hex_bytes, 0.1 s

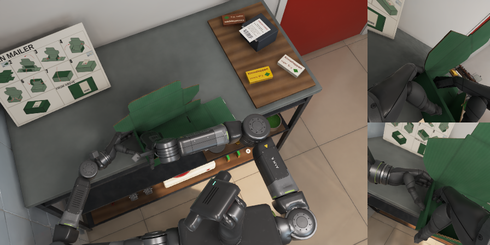R -193 1274 457, -23 96 -14, -38 4 92, 96, tips 16 -18 121, 15 99 125, 4 97 125, -13 94 121, -28 95 107. L -220 1267 501, 97 21 12, 13 -5 -99, 96, tips 16 9 123, 21 -105 124, 3 -106 126, -12 -107 122, -28 -103 103. Base. Camera 2191, -4 91 41, 100 4 0

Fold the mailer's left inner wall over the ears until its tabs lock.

8008008008008008001A78008008008008008008008008008008008008008008008008008008008008001FE800800800800800800800800800800800800800800800800800800
